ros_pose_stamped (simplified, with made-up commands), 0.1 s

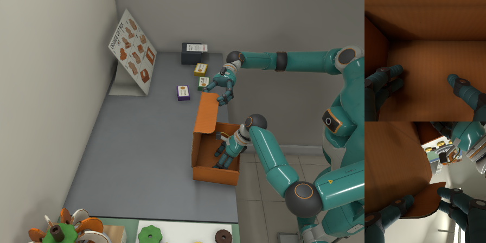R 567 -81 224, 38 91 -18, -88 41 22, 35, tips 0 -27 145, 12 27 146, -12 25 146. L 547 43 22, 50 -1 -86, -13 -99 -6, 69, tips 0 44 145, 12 -43 147, -12 -43 146. Base. Camera 639 808 920, 4 -74 -67, -100 -5 0
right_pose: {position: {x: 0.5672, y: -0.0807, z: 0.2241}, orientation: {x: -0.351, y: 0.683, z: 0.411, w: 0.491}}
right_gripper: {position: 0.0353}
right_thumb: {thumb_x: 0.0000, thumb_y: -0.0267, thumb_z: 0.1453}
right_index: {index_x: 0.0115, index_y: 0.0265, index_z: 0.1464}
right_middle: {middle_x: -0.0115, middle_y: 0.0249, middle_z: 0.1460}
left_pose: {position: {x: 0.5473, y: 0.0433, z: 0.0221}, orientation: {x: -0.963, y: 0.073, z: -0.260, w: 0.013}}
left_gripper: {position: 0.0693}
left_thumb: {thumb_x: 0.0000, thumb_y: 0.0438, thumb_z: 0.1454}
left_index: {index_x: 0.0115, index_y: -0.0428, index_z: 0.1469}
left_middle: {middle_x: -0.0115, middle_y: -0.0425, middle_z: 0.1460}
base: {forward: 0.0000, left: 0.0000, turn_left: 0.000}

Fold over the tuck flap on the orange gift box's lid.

right_pose: {position: {x: 0.5673, y: -0.0842, z: 0.2226}, orientation: {x: -0.353, y: 0.683, z: 0.412, w: 0.490}}
right_gripper: {position: 0.0387}
right_thumb: {thumb_x: 0.0000, thumb_y: -0.0282, thumb_z: 0.1454}
right_index: {index_x: 0.0115, index_y: 0.0280, index_z: 0.1464}
right_middle: {middle_x: -0.0115, middle_y: 0.0271, middle_z: 0.1462}
left_pose: {position: {x: 0.5472, y: 0.0432, z: 0.0083}, orientation: {x: -0.970, y: 0.074, z: -0.231, w: 0.004}}
left_gripper: {position: 0.0541}
left_thumb: {thumb_x: 0.0000, thumb_y: 0.0418, thumb_z: 0.1456}
left_index: {index_x: 0.0115, index_y: -0.0432, index_z: 0.1469}
left_middle: {middle_x: -0.0115, middle_y: -0.0340, middle_z: 0.1475}
base: {forward: 0.0000, left: -0.0001, turn_left: 0.000}
